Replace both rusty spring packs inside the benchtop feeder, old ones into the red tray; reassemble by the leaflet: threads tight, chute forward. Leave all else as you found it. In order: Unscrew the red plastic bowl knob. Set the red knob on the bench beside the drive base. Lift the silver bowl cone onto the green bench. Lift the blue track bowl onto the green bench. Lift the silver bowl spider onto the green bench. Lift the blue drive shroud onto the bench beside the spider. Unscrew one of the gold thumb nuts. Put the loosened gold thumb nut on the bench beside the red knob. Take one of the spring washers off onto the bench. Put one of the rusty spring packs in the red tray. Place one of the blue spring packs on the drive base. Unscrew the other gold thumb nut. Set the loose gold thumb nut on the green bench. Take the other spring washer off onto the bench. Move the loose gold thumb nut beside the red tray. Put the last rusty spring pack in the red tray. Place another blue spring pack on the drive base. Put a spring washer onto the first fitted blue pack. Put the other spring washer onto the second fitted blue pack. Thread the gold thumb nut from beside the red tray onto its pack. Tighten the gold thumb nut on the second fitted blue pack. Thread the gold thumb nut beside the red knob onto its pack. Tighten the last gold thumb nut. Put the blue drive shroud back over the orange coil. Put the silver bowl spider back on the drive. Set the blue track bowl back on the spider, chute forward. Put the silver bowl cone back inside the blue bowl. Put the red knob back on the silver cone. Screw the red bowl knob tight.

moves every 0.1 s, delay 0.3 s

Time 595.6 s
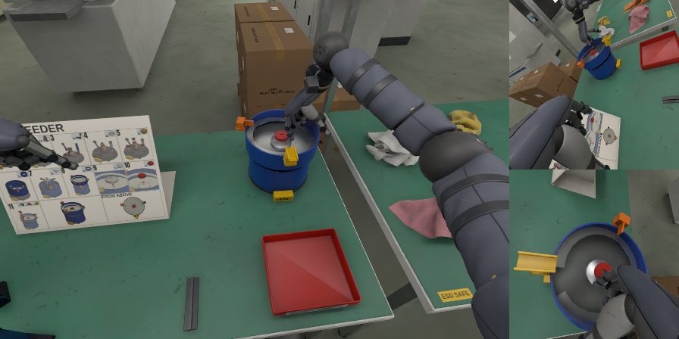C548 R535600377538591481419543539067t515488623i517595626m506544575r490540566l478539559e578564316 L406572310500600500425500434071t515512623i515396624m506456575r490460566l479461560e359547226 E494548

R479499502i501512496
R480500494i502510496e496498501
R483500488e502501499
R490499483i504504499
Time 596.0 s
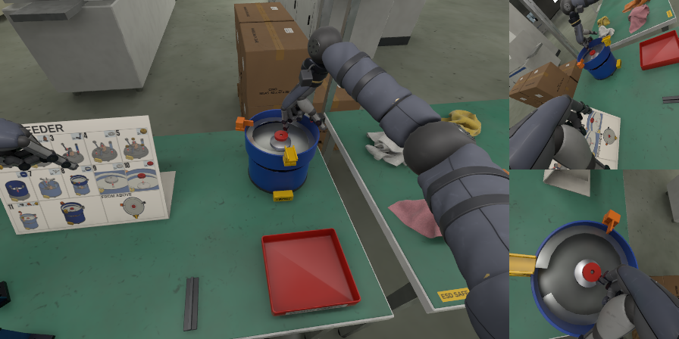C548 R531600382538590481419543540071t515488623i513603624m506544575r490540566l478539559e571561318 L406572310500600500425500434071t515512623i515396624m506456575r490460566l479461560e359547226 E494548

R497500481i504503499
R506500483i503501500
R511500486i502499501
R515500491i500498501
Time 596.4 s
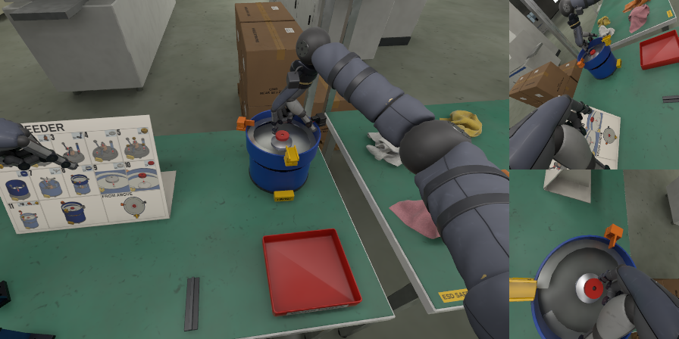C548 R525600378538590481419543540074t515488623i515610622m506544575r490540566l478539559e574563318 L406571311500600500425500434071t515512623i515396624m506456575r490460566l479461560e359547226 E494548

R518500497i499495502
R518500505i498492503
R517500512i497491503
R512501518i494492502
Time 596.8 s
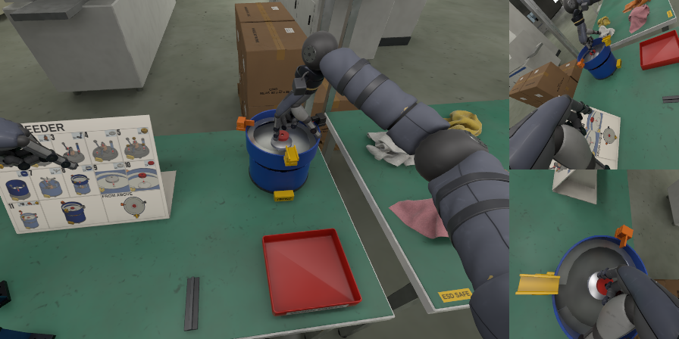C548 R529600372538591482418542539076t515488623i520613621m506544575r490540566l478539559e581564315 L406571311500600500425500434071t515512623i515396624m506456575r490460566l479461560e359547227 E494548

R506501522i490495501
R496501521i492503499
R488500516i494507497
R482499511i495509496
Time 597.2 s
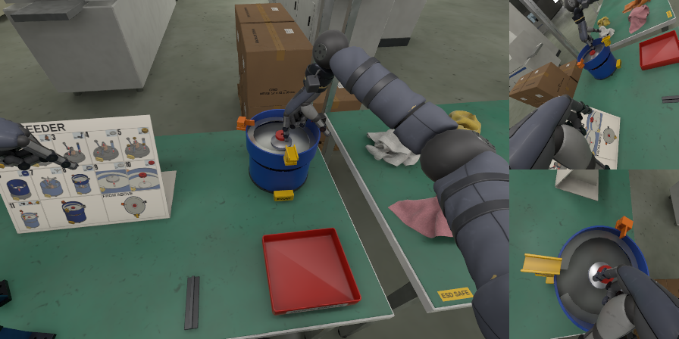C548 R535600377538590481418543538068t515488623i520598626m506544575r490540566l478539559e579563317 L406571311500600500425500434071t515512623i515396624m506456575r490460566l479461560e359547227 E494548

R478499506i497509496
R474499499i500510496 L499500499
R474500493i502511496
R483501493i503510496
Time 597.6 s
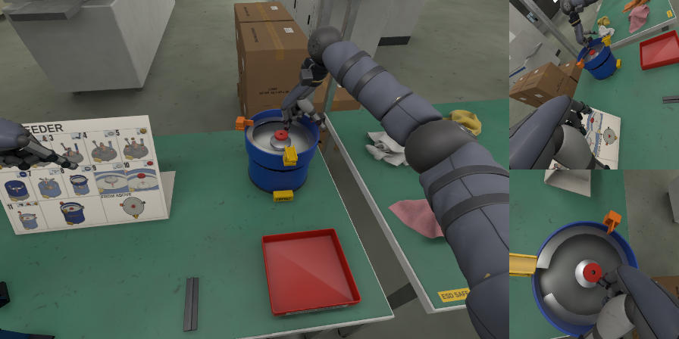C548 R531600383538590481419543540068t515488623i511598625m506544574r490540566l478539559e571561319 L406571310500600500425500434071t515512623i515396624m506456575r490460566l479461560e359547226 E494548

R494500497i503505499
Ri502502500
Ri502500500
Ri501498501
